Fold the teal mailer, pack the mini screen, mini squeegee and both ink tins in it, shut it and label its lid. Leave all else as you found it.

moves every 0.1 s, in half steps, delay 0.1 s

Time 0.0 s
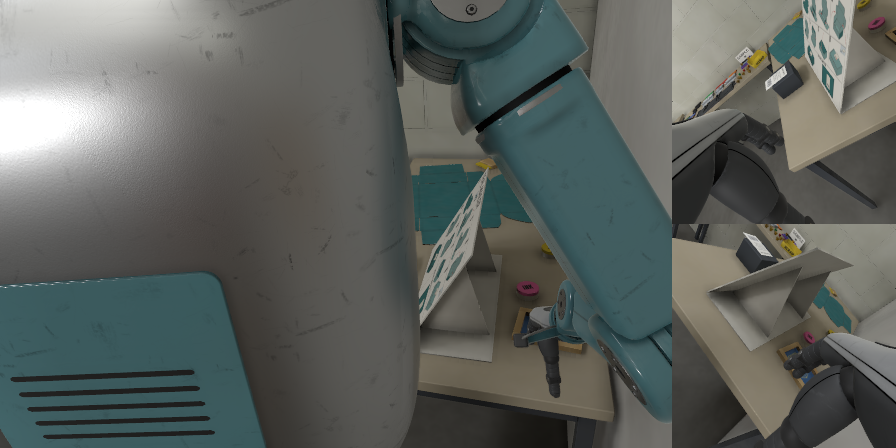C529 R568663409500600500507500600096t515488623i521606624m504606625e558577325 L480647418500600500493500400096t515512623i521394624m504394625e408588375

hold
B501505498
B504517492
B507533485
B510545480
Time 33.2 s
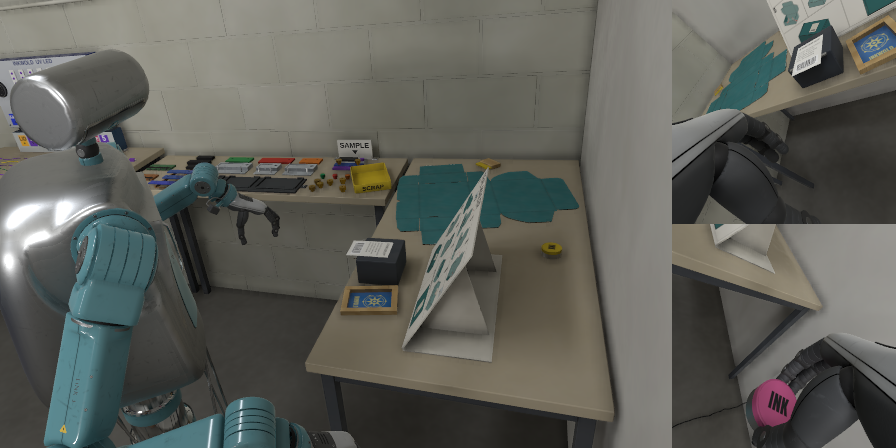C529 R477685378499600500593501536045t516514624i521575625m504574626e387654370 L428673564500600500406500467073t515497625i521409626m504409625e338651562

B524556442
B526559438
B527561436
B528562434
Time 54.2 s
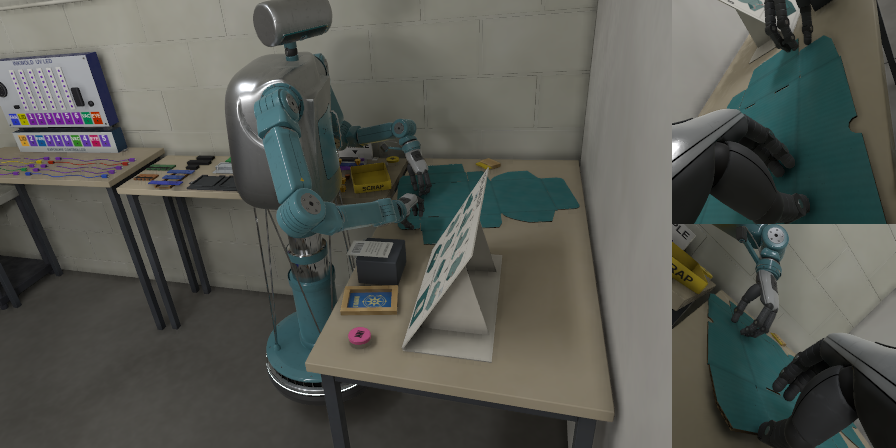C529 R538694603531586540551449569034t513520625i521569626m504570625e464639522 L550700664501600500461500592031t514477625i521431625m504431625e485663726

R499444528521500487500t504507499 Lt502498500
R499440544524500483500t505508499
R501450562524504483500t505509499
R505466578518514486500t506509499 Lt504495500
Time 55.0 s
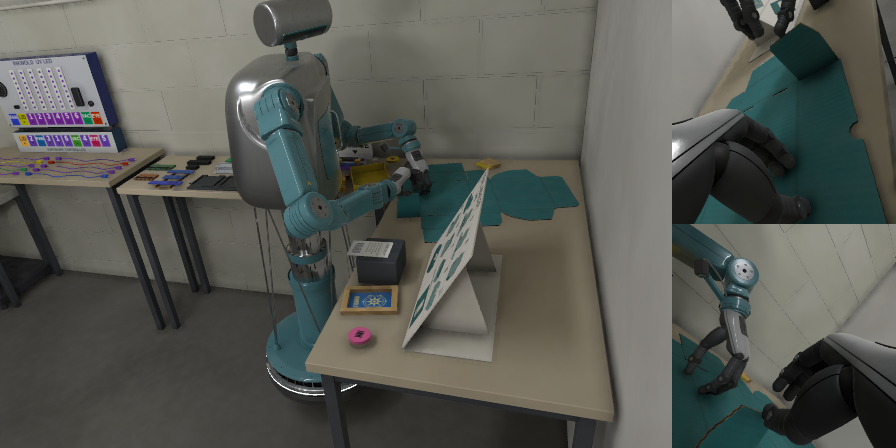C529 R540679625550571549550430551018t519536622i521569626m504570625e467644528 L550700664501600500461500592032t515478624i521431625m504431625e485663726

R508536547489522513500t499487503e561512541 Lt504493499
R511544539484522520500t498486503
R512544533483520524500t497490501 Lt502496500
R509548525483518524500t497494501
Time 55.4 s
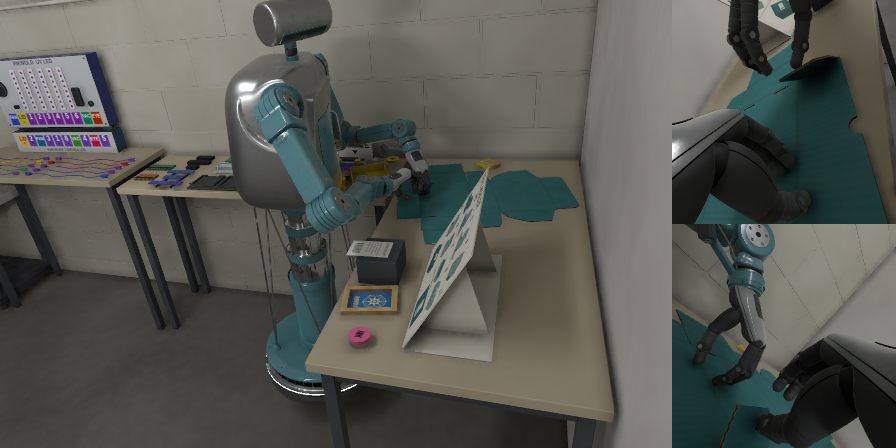C529 R542686632550579537563438547029t518525625i521569626m504570625e480647536 L550700664501600499461501592029t517475624i521431625m504431625e484663726

R508552517485516524500 Lt501496500
R507544511488514520500t498498500 L497504510498498498500t501497500
R505524505t499500500 L498486536489494495500t500498500
Rt500497500 L499478561483490490500
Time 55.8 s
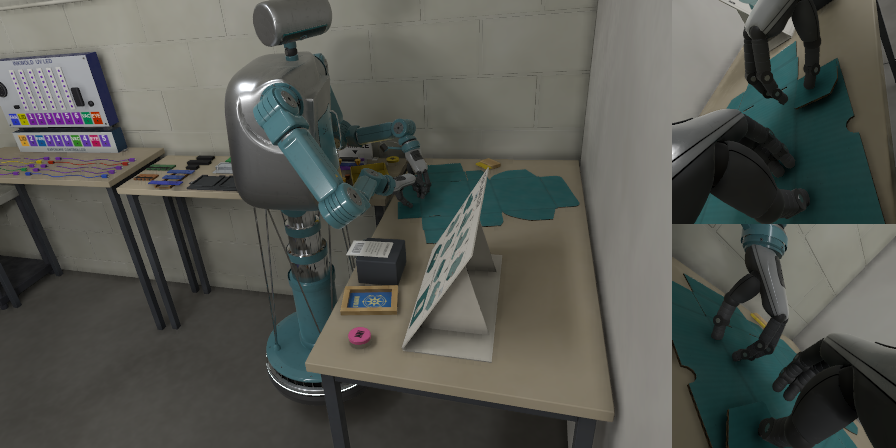C529 R543695636539590522578456544029t514525624i521569626m504570625e487649545 L550699665501600498460502592026t517472624i521431625m504430625e484662726

Rt500494501 L499484575478488486500t498503500e438486552
Rt500492501 L499494581474486487500t498504500e431484544
Rt501491501 L500498583474486485500e432480538
L502500582474486485500e437478532
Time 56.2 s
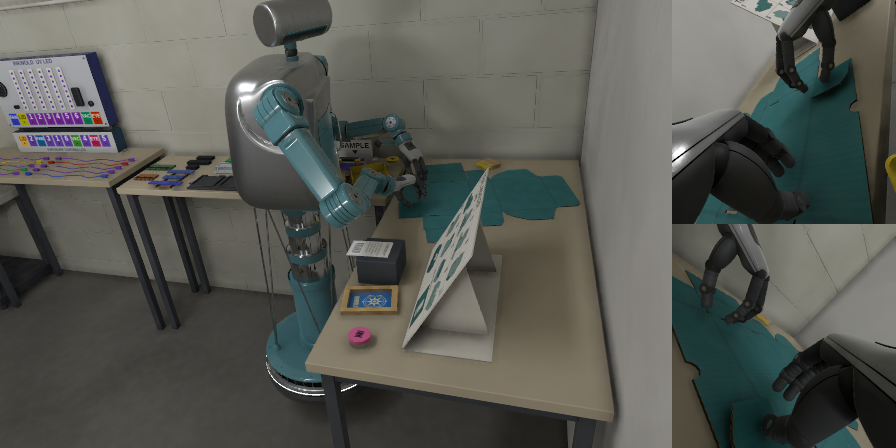C529 R543696636538590521579456544026t514528623i521569626m504570625e488649545 L550696681511598482453522585029t516475624i521431625m504430625e472659737

Rt501490502 L499500581474486485500e444482521
Rt501490502 L499500581474484485500e451490508
Rt501489502 L499500581474484485500e457496495
Rt502489502 L502500566480488488500
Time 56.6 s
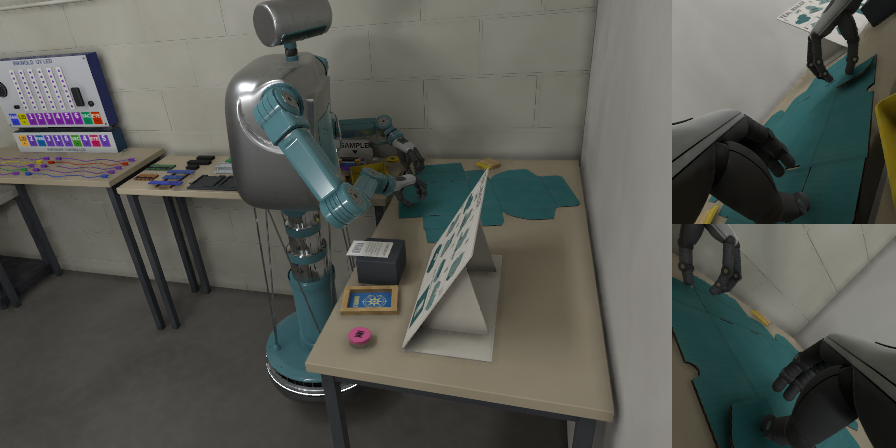C529 R543696636538590521579456544027t514527623i521569626m504570625e488649545 L550695698525590465448543574030t515476624i521431625m504430625e459656741

Rt502488502 L502500534491494493500
L501502508498498498500
Rt502487502 L500500498
hold
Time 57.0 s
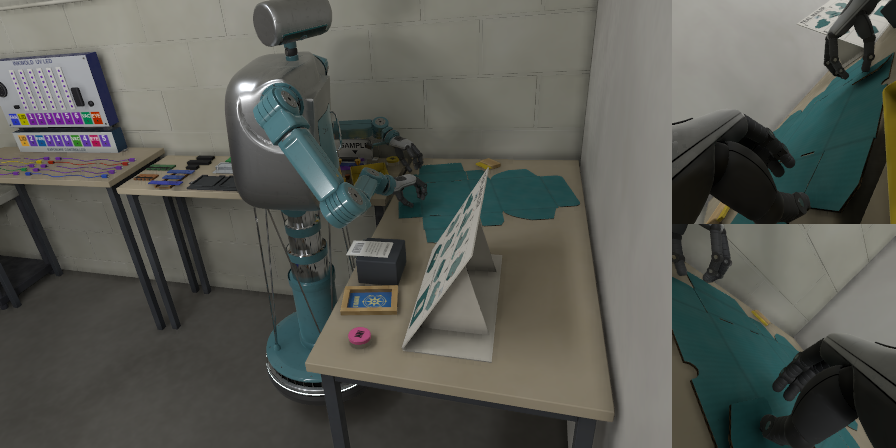C529 R543696636538590521579456544028t515527624i521569626m504570625e488649545 L551695704531586460447550568030t515476624i521431625m504430625e456656740

hold
Rt502486503
hold
L502502498
Rt502485501 L504502498
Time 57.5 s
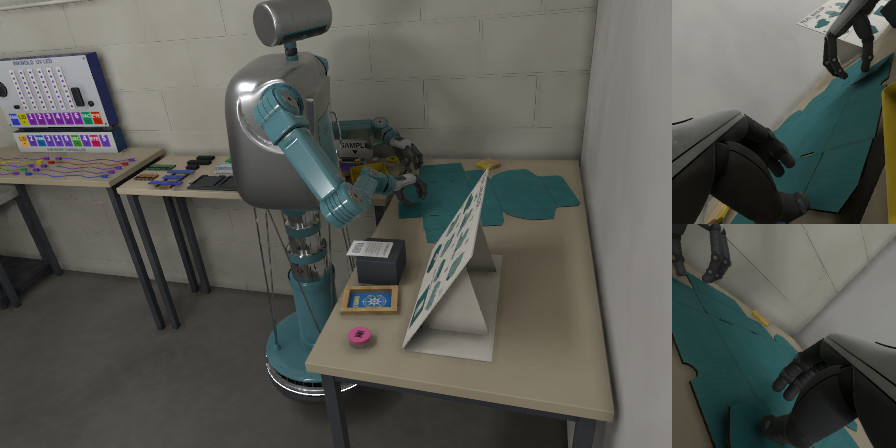C529 R544695636538590521578456544028t515526625i521569626m504570625e488649545 L550695704531587461447550568030t515476624i521431625m504430625e456656740

hold
hold
Rt502485501
L500502500
Rt502485501 L503510506500498500500
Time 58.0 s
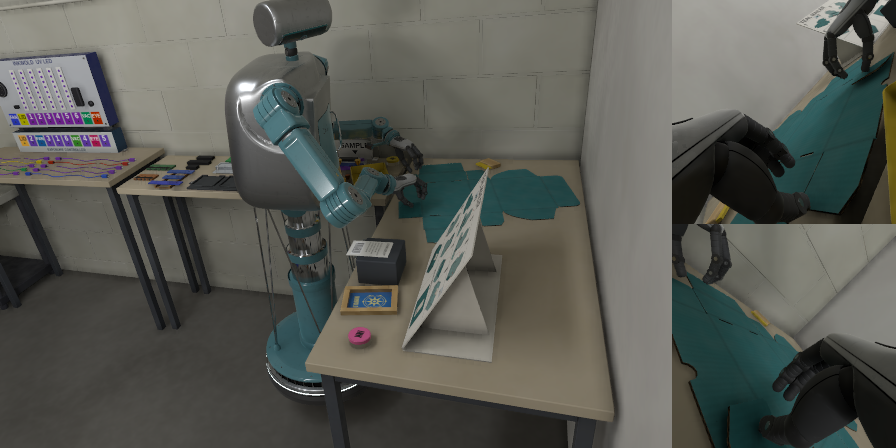C529 R544695636538590521578456544029t515526624i521569626m504570625e488649545 L551695704531587461447550568030t515476624i521431625m504430625e456656740

Rt502484501 L503518510500496500500
L502516498
L500506480
L500498480
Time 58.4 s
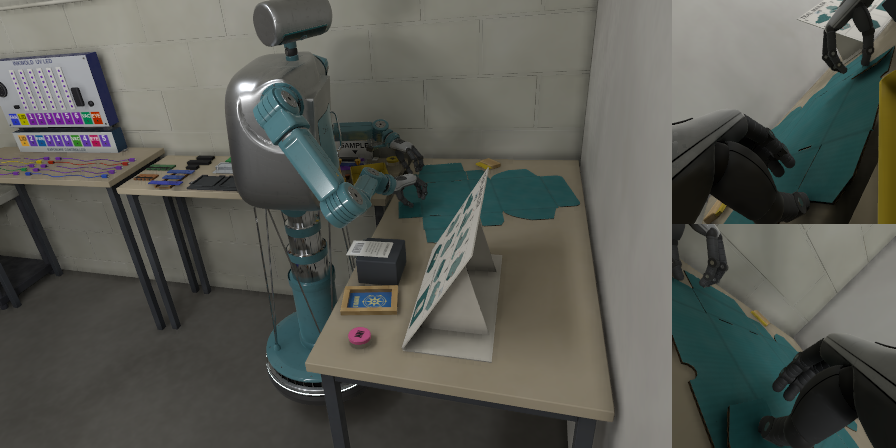C529 R544695636539590521578456544029t515525624i521569626m504570625e488649545 L551698704532587461445550567029t515475624i521431625m504430625e456657739

L499494488
L499484492498500500500
L499472492496500498500t505496500
L497458488489500493500t505495500
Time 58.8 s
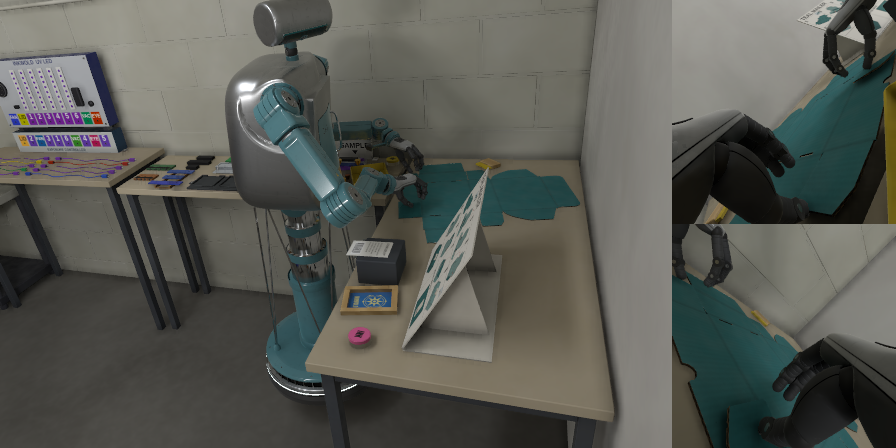C529 R544695636538590521578456544030t515524624i521569626m504570625e488648545 L551695702532587461445550567034t512480624i521431625m504430625e455656739

Rt502485502 L494446481482500488500t506493500
L490440463476500483500t507492499
L485444443474500481500t508491499
L485462423478496484500t509491499
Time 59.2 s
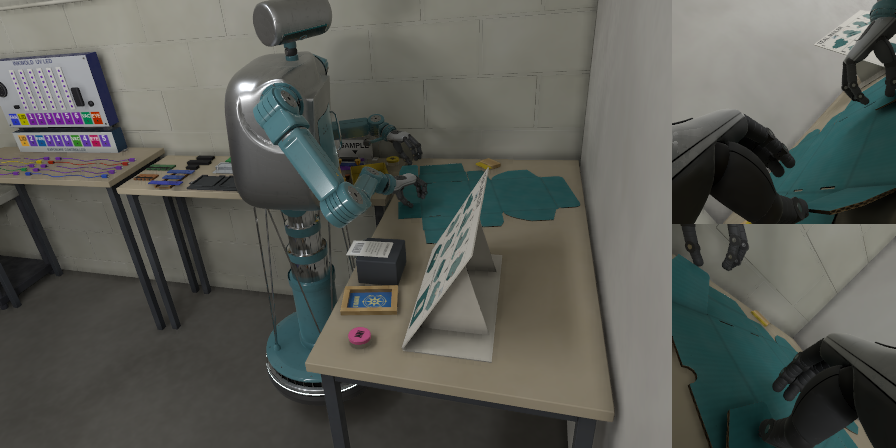C529 R544695636539590521578456544032t513522625i521569626m504570625e488648545 L550683697541577452451563560032t511478624i521431625m504430625e452657737

Rt505487501 L487484409487492491500
Rt506488501 L493510406498490500500t506502501
L496530412505488507500t503508502
Rt506488501 L500546430514490514500t500511503
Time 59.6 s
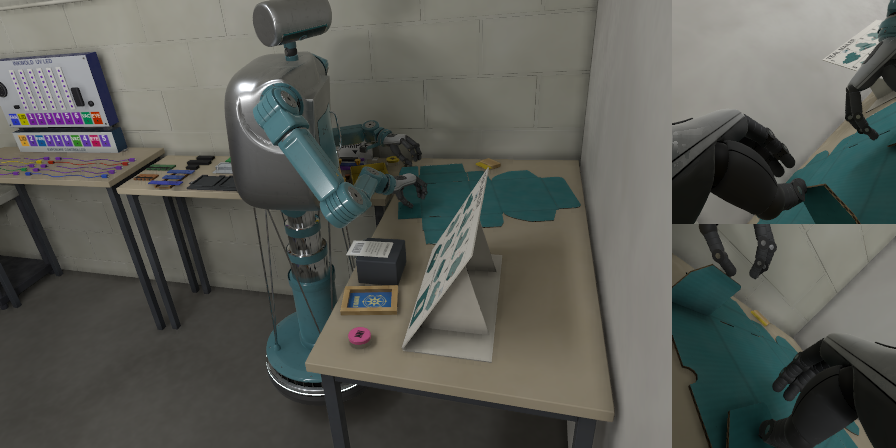C529 R544695636538590521578456544032t513523625i521569626m504570625e488648545 L548680679547573450451569554018t521464622i521431625m504430625e446660726

Rt506489501 L502552447521490522500t497514504
Rt505489501 L506552465523490525500t496511502e520512485
L507550477523492525500t496508501e525512491
Rt505490501 L507532489516494516500t497505500e520508496
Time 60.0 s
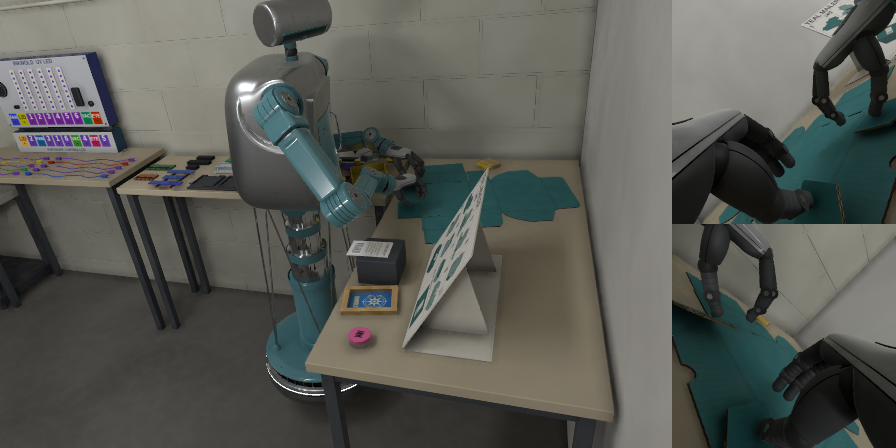C529 R543695636538590521579456544031t515523624i521569626m504570625e488648545 L548691670537586465437551558031t518477625i521431625m504430625e447662720

R500514500 L504512498t497503500e508502497
R501490494504488498500 L502502500t498501500e502500500
R502462486505474493500t503490502 Lt498500500
R504444467507466491500t500495501 Lt498499500
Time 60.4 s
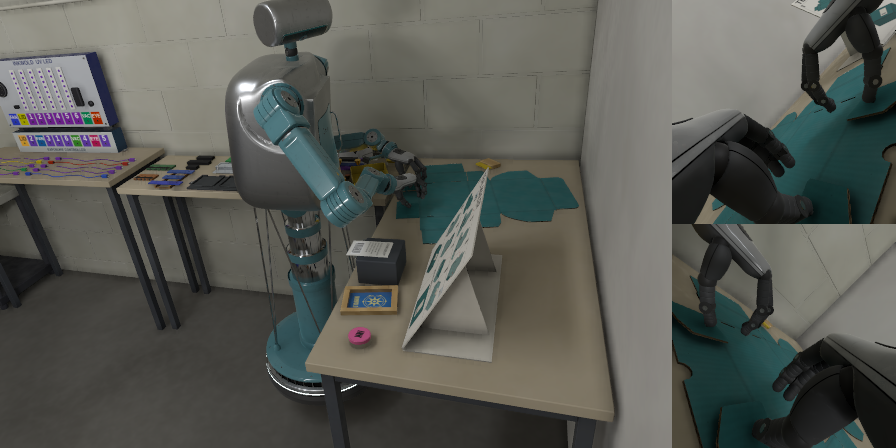C529 R544693635537590524576456548037t519517625i521569626m504570625e489647544 L548694669533589470433545559034t515480625i521431625m504430625e449663720

R500444448507466493500t499500500e505420423 Lt499498499
R493454426505470493500t496508499e492410418 Lt500497499
R492462414505474493500t496509499e475416422 L500498502500502500500
R511464422505482495500t497508499e477430442 L501472522498508498500t500498500
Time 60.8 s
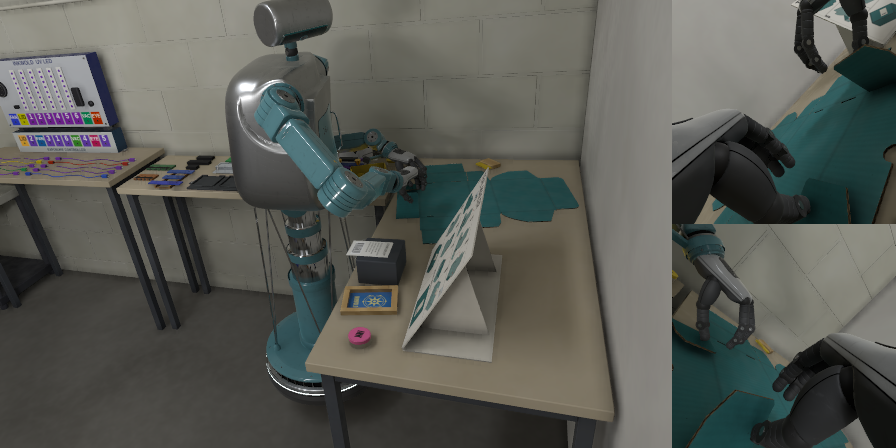C529 R543683626536587535562450561038t518516626i521569626m504570625e489631528 L548694669534589470433545559032t514478624i521431625m504430625e449663720

R535462439504490498500e492444467 L502440548495512495500t500498500
R532474466502496500500 L505438572493514495500e514466587
R513490488 L508452586493514495500t501500500e516460587
R502498498 L522466582498512496500
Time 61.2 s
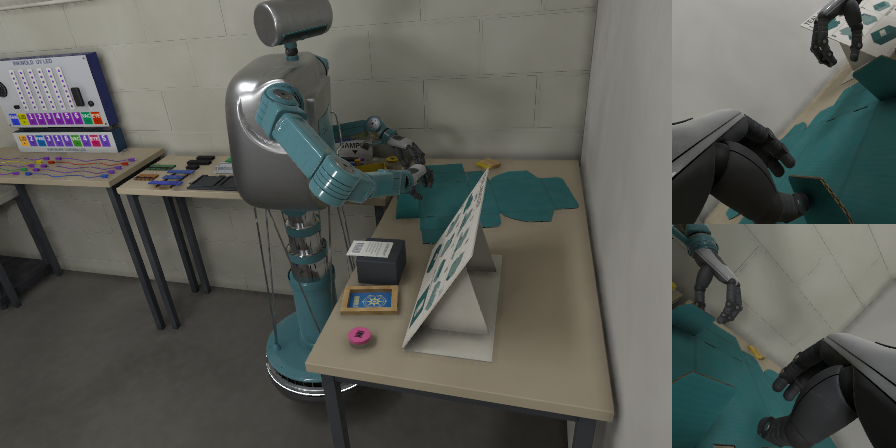C529 R548676613534585541555447565030t515524625i521569626m504570625e486620519 L549683680533587464440549563030t514475624i521431625m504430625e452659732

L536476566502510500500
L559494519511512507500
L579512470520514514500
L586526443524514515500
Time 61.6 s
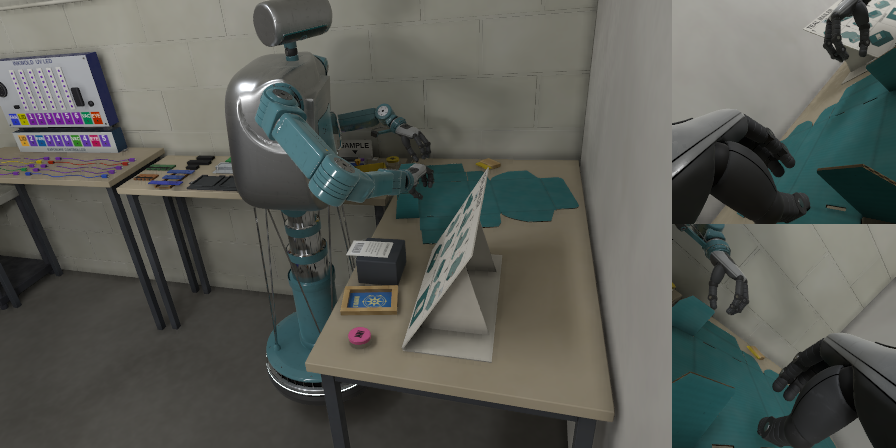C529 R548676613534585540555447565030t515524625i521569626m504570625e486619519 L558680689528589465446545571030t515476624i521431625m504430625e462654744

L583532438526514515500e630510458
L579536436526514515500e626506441
L581536436524514515500e623496431
L581536436524514515500
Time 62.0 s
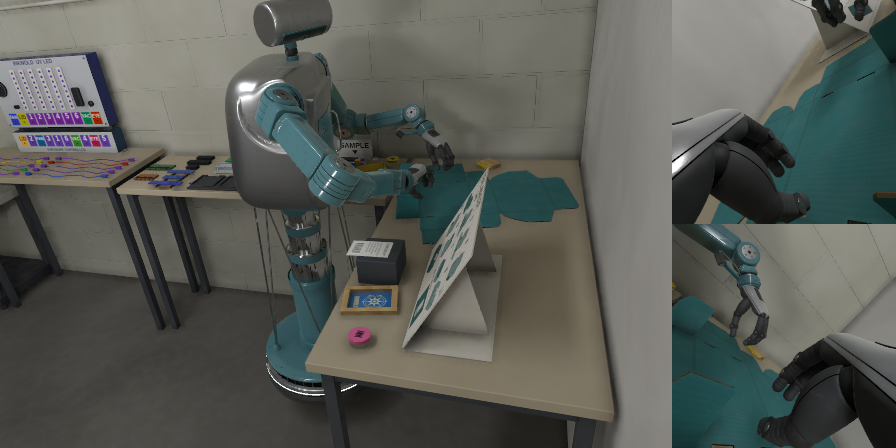C529 R548676612534585540555447565030t515524625i521569626m504570625e486619519 L576688677514597480450524583030t515476624i521431625m504430625e491656737

L581536436524514513500
L574536441522512512500
L562540448520512512500
L538538467513508507500
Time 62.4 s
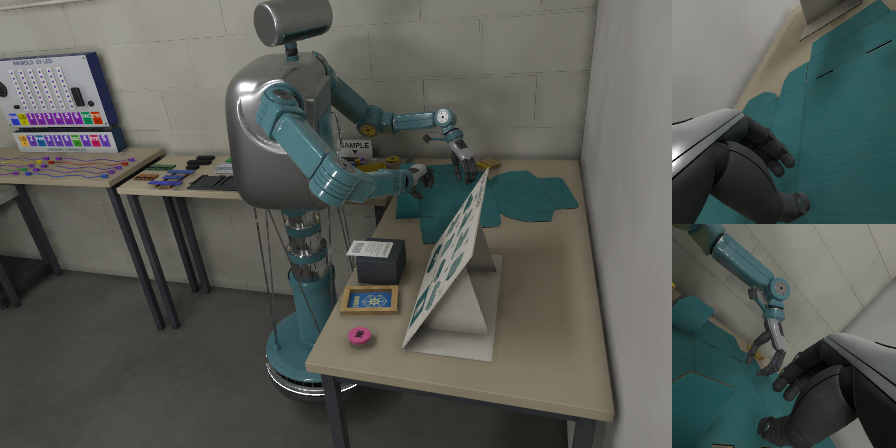C529 R548676612534585540555447565030t515524625i521569626m504570625e486619519 L591696664502600495457505590030t515476624i521431625m504430625e515650719

L515532488506502501500
L502520500
L498514502
hold
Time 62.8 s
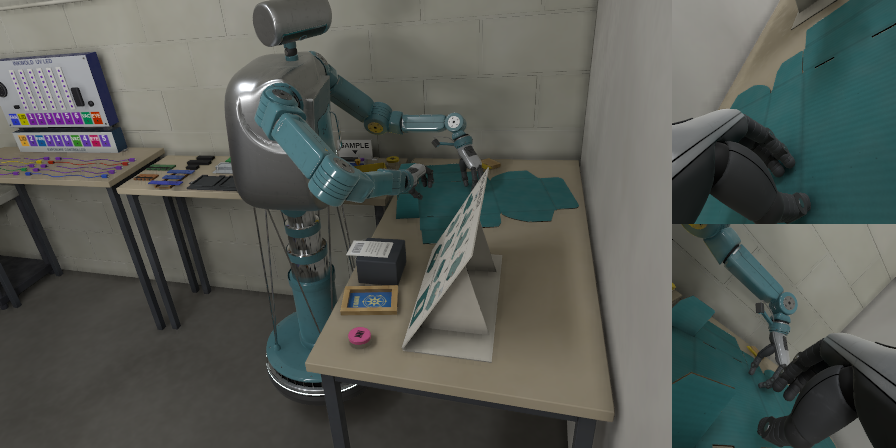C529 R547676613534585540555447565030t515524625i521569626m504570625e486619519 L595700661500600500459500591031t516476624i521431625m504430625e522646710

Lt499499500i500499500
hold
R504500502 Lt499498500
R509498505502500498500
R515492510504498496500
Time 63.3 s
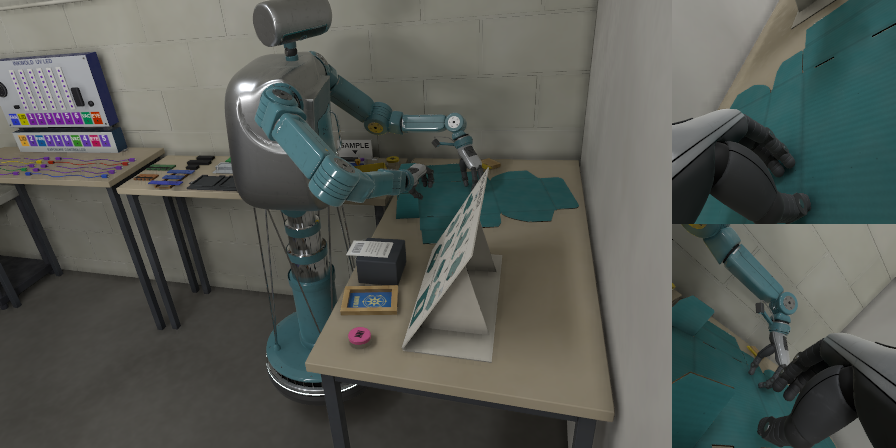C529 R548676613535585541555447565030t515524625i521569626m504570625e486620519 L595700661500600500459500591031t516477624i521431625m504430625e522646710

R522488516505496493500e509510509
R528484519507496489500e512512513 Lt499498500i500498501
R533482522507494489500
R537478524507494489500 Lt498497500
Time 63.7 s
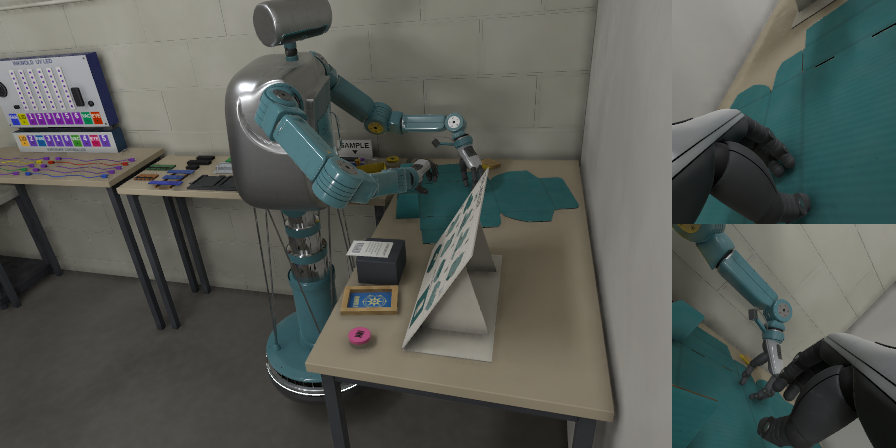C529 R553673616539581545549441564030t515524625i521569626m504570625e488622521 L595700661500600500459500591031t516476624i521431625m504430625e522646710

R543480523507494487500e511528523
R547482523507496487500 Lt498497500
R551486520503498490500
R552492514501502492500
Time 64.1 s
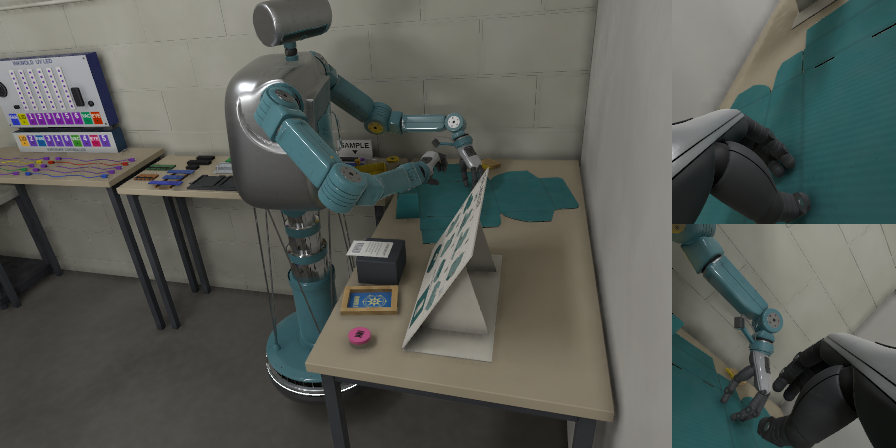C529 R562668621543575550541434563030t515524625i521569626m504570625e490628526 L595700661500600500459500591030t516476625i521431625m504430625e522646711

R557500505499504494500e508536533
R560508495498510498500e502542536
R563516485496516502500e500540536
R568524476495520505500
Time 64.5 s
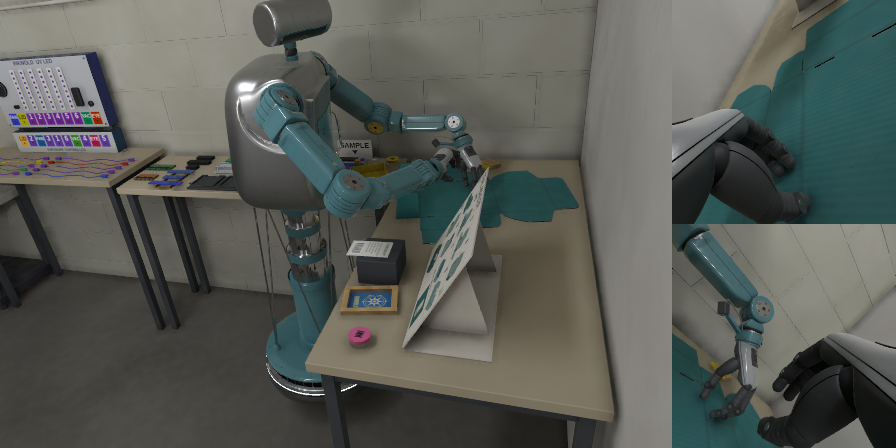C529 R574668622548574547542433562030t515524625i521569626m504570625e492635533 L595700661500600500459500591030t515476625i521431626m504430625e522646711

R566534464495524507500 Li500497500
R561540454495528511500e493540539
R554546447496532515500e490538537 Lt497497499
R548550444496534515500e488534538
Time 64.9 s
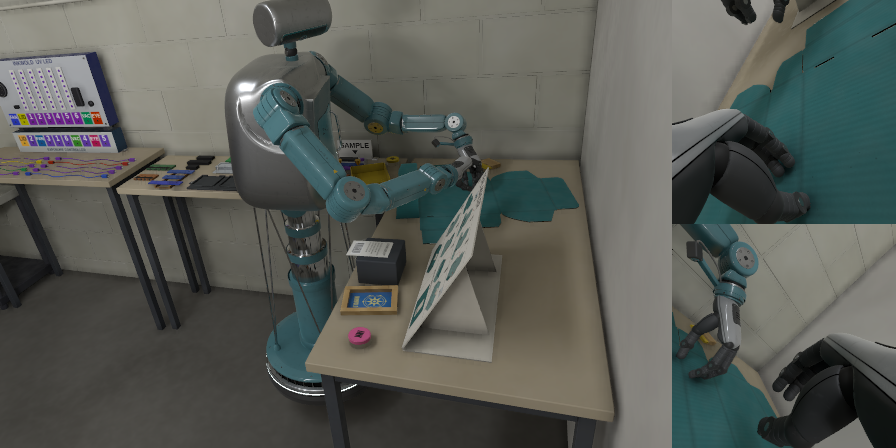C529 R587675614550579536557439555030t515524625i521569626m504570625e492643541 L595700661500600500459500591030t515476625i521430625m504430625e522646710

R537554441496534515500e488532536
R529552442496534515500e488528532 Lt498498500i500499501
R522550445498532514500e487526530
R514544452497528512500e489522525
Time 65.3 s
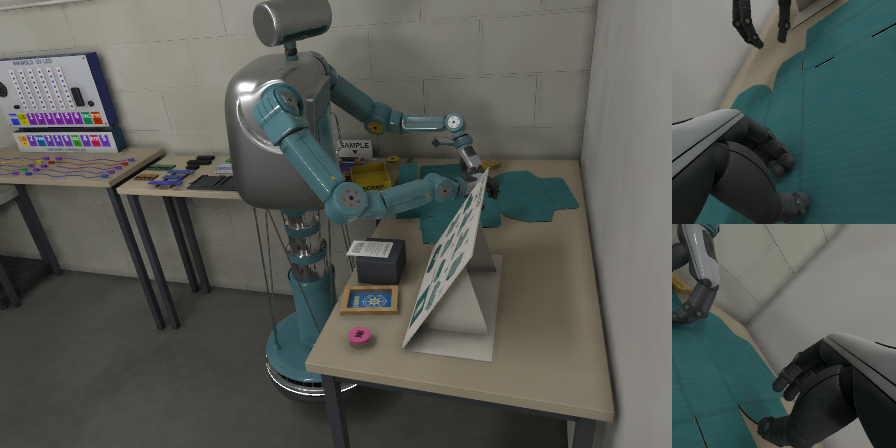C529 R594687601548585522576448539030t515524625i521569626m504570625e490649548 L595700661500600500459500591030t514475624i521430625m504430625e522646710

R509538459499522510500 Li500499500
R506530467499518508500 Lt499499500
R504522479499512506500
R501512492
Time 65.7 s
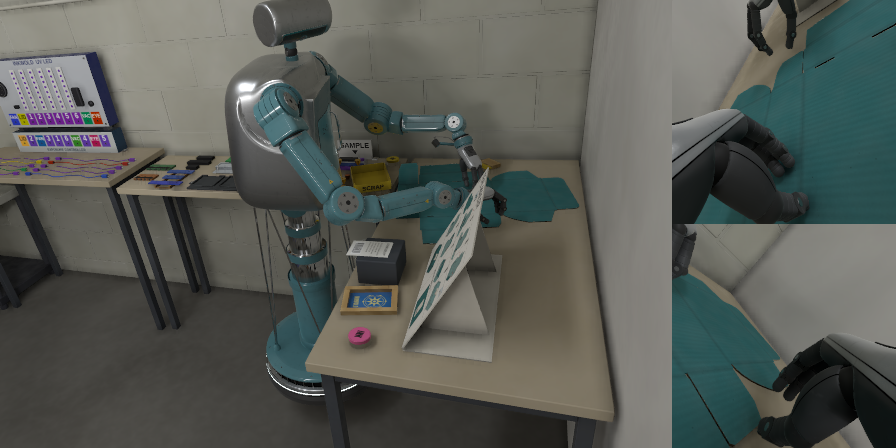C529 R595694592544589514585454527030t515524625i521569626m504570625e488653553 L595700661500600500459500591030t514475624i521430625m504430625e522646711

hold
R502500500 Li500500501
hold
Lt500500499
R502506502 L496516504498500500500i500500499
R503518508500502500500 L497518506492500499500
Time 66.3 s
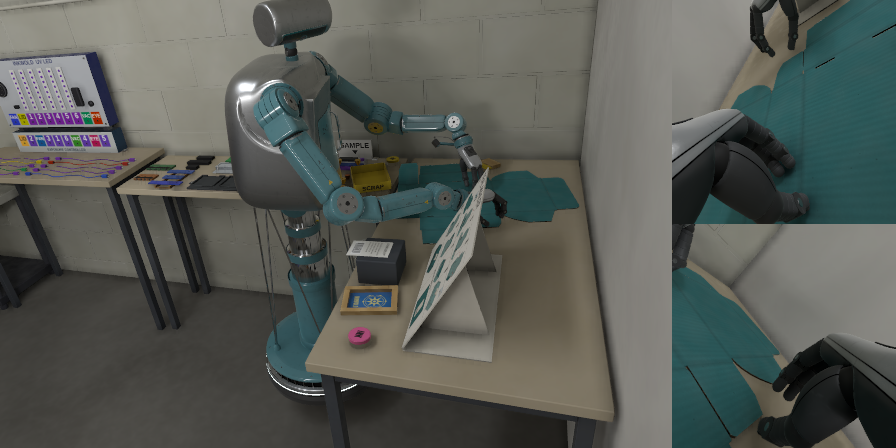C529 R595695592543589513585454526030t515524625i521569626m504570625e487653554 L595700661501600500459501591030t514476624i521431626m504430625e522646710

R504522516 L497516506490500497500i500499500
R505514522 Lt500500501
R504504518 L496518504
R501498512
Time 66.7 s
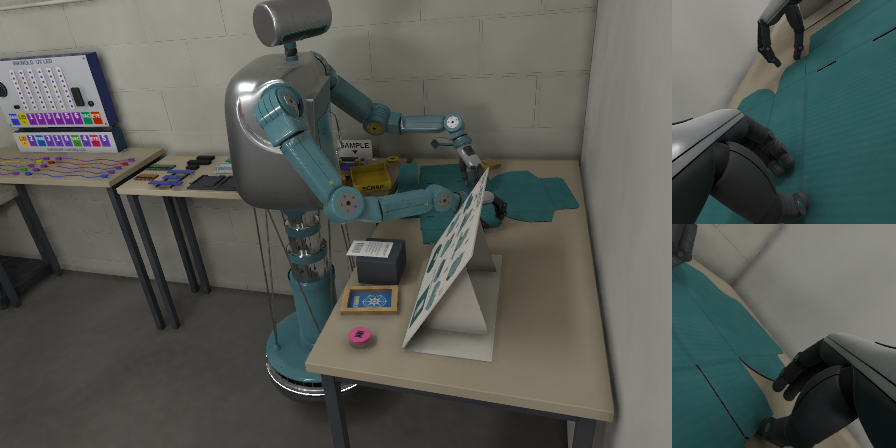C529 R596698594544589513585454526031t513524624i521569626m504570625e488655557 L595700661502600495460506591029t515475623i521430626m504430625e521647711

R501490508t505501500
R501480508500500502500t506502500 Lt500501501
R503468510500500504500t507503500
R506456517499500506500t508503500
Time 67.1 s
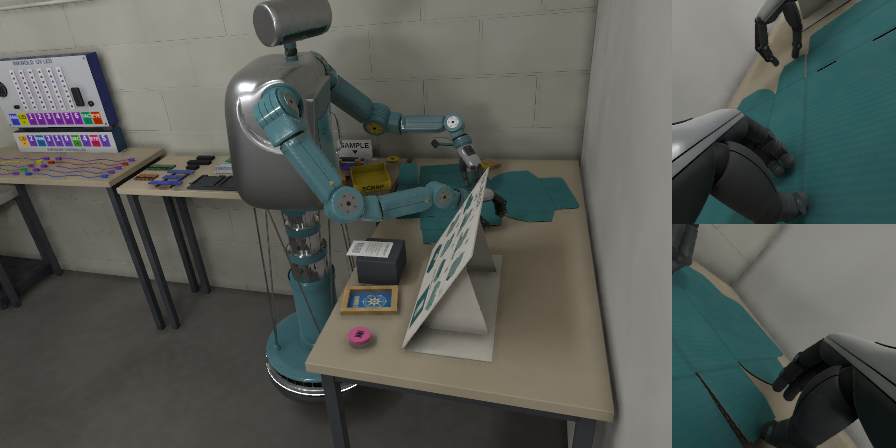C529 R596696595543589512585455526031t510523624i521569626m504570625e488655557 L595699661502600495460505591029t515475624i521430626m504430625e521647712

R508450531499500510500t509503500 Lt500502501
R512446549498500514500t510503500
R514450565498498514500t510504500e544480531
R514464581497496512500t511503500e545478539 Lt502500501
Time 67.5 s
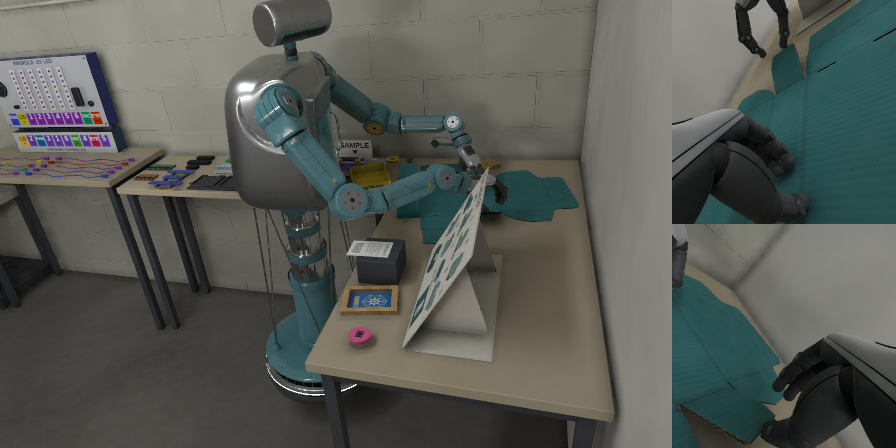C529 R597685600537592510588462527031t511523624i521569626m504570625e492653559 L595699661502600495460505591031t514476624i521430626m504430625e521647712

R513486589499492510500t511503500e540484548
R513512591501486506500e530488553
R512540583500484504500t506498500e524492552 Lt504498500
R512560569498484502500t501493501 Lt504498500
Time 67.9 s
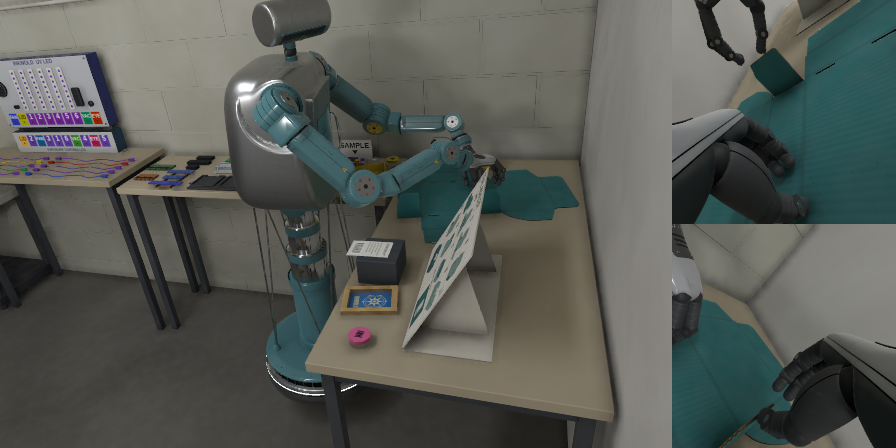C529 R599679617531595511589467533022t522532623i521569626m504570625e501648568 L595699662502600495460505591032t513477625i521430626m504430625e521647712

R508574553498484504500t499490502
R507578539498484504500t498492502 Lt504497500
R505570524498488502500t497494501
R503538508t496496501
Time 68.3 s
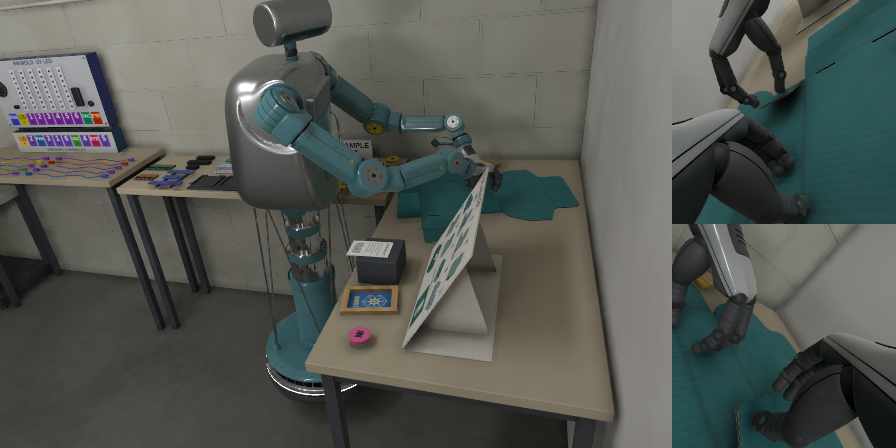C529 R601693630526596514585471544030t523524624i521569626m504570625e506645578 L595699662502600496460505591032t514477625i521430626m504430625e521647712

R500518500t495498500 L497512510494496499500t504497500
Rt494498501 L504496532489488493500
Rt493498501 L512486551485482490500t505498500
Rt493496501 L517484562480476486500t501500500
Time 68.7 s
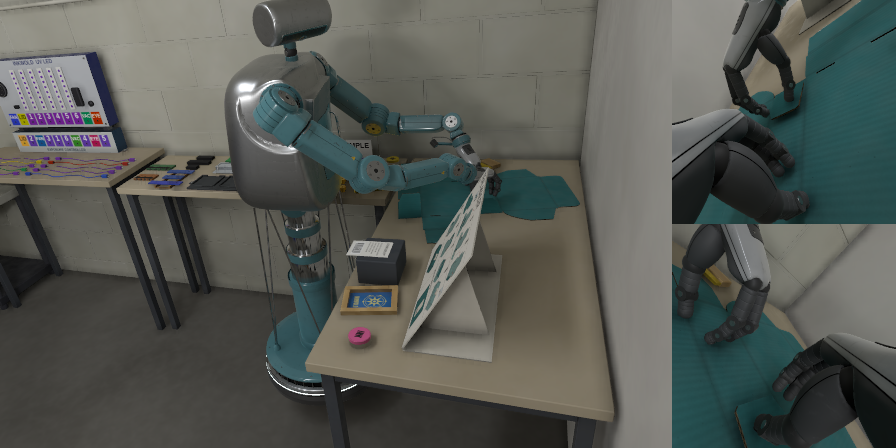C529 R602696631526596514584470546029t519525624i521569626m504570625e507644579 L596699664505600493457508590028t517474625i521430626m504430625e519649714

L517492562480474484500t498502500
Rt495494501 L519500562480474482500t497502500
Rt495493501 L522500564480474482500
L519500562480474484500
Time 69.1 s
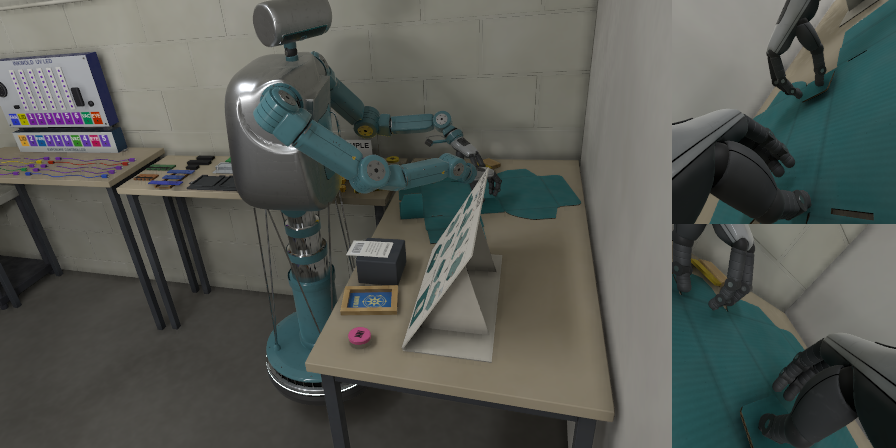C529 R601696631526595515584470546027t516527624i521569626m504570625e507644580 L600696677518596481444526578030t516475625i521430626m504430625e511652723

Rt495492501 L519500562480474484500
L519500562482474484500
Rt495491501 L519502562482474484500
L519502560482474484500
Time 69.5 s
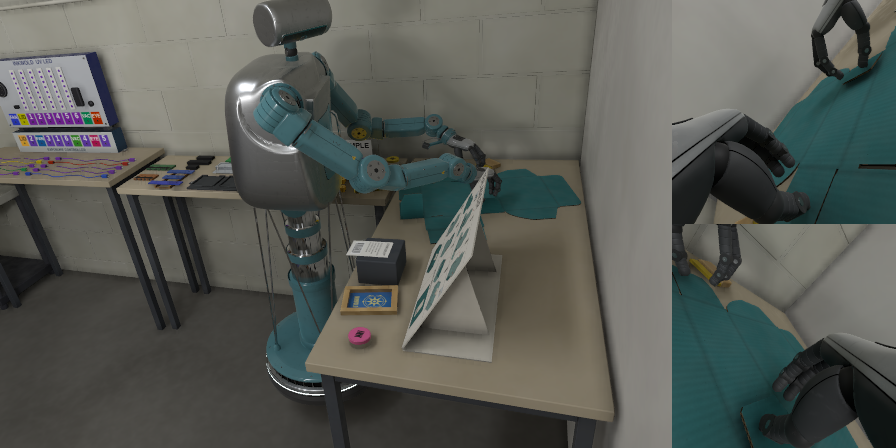C529 R602696632526595515584470546027t516527624i521569626m504570625e507644580 L604696690534590472434544561030t515475625i521430626m504430625e504656726

Rt495490501 L516502548484480488500
L509502525491490493500
Rt495489501
hold
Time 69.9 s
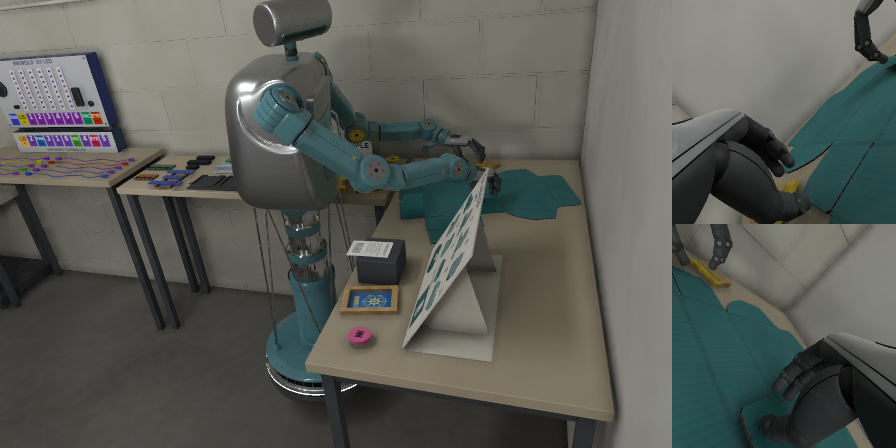C529 R602696632526595515584470546028t515526624i521569626m504570625e507644580 L608695700546583468431556546030t515475625i521430626m504430625e501657725

Rt495489501
hold
Rt495488501 L502506498502498500500
L502514496502492500500
R497516492 L501518492500490500500
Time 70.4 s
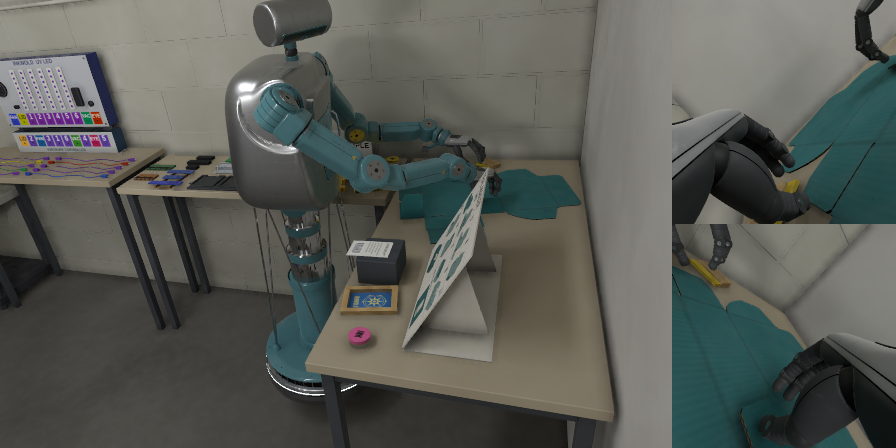C529 R602696632526595515584470546028t515526624i521569626m504570625e507644580 L608696700546583469431556546030t515475625i521430626m504430625e501658725

Rt495488501 L502510484
Rt496488501 L502502482
L501498488t501501500
Rt500489501 L499490494
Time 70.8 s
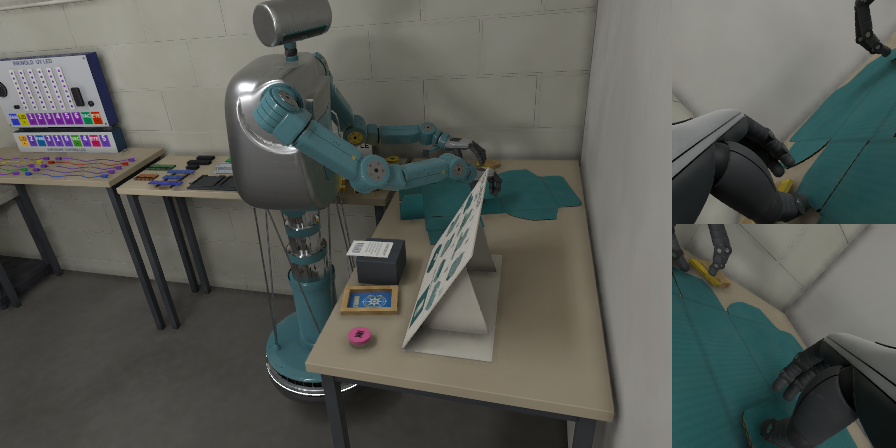C529 R602696631526595514584470546030t512524624i521569626m504570625e507644580 L608697698548583471429556543030t513475624i521430626m504430625e500659723

L500476496t503500500
Rt501490501 L499462492498500496500t504499500
Rt502491501 L498452484493500489500t505499500
L494446468490500485500t505498500
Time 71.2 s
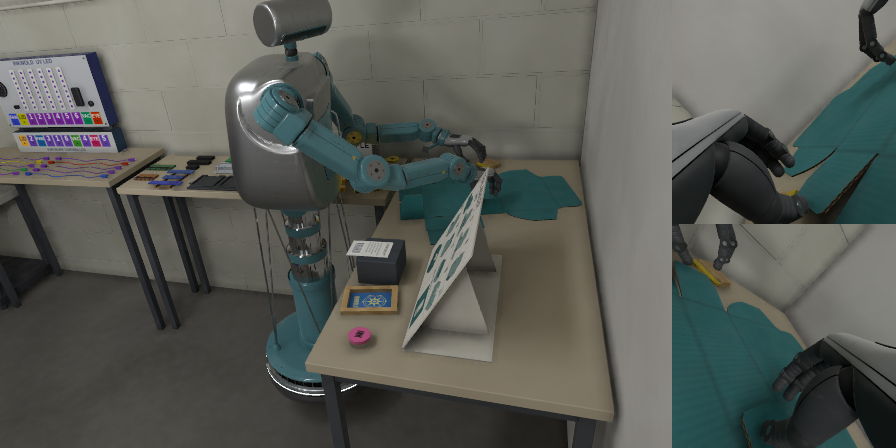C529 R602696631526595514584470546031t512523624i521569626m504570625e507644580 L608694697548583471429556543032t513477624i521430626m504430625e498659724

Rt503491501 L490442447488500481500
R496518496500500502500t504492501 L489452427488504483500t506497500
Rt505493502 L492476412491508489500t507497500
R498518498t506494502 L495504406496510498500t508500500
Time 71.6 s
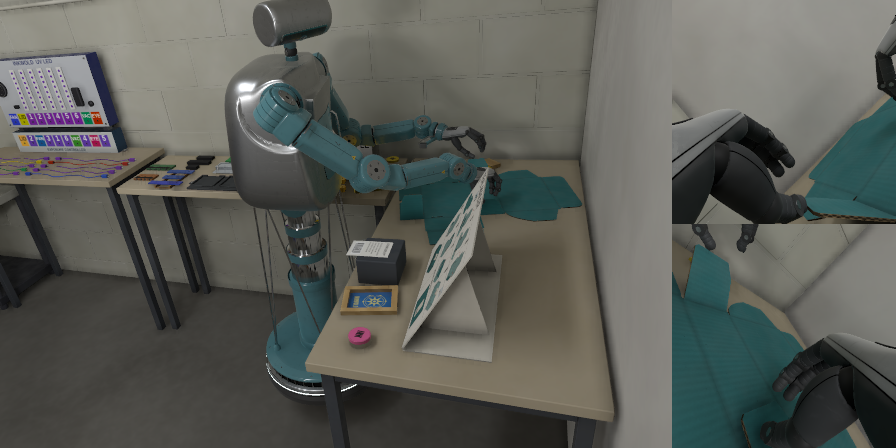C529 R602696631526596514584470546032t511522624i521569626m504570625e507644580 L606680687558573465438568539029t512474624i521430626m504430625e494662722

Rt507494502 L497530408503512508500t506505501
Rt507494501 L503548421510514515500t503510502
Rt507495501 L505560443517512522500t499514503e532492466
L507562461521510528500t496515503
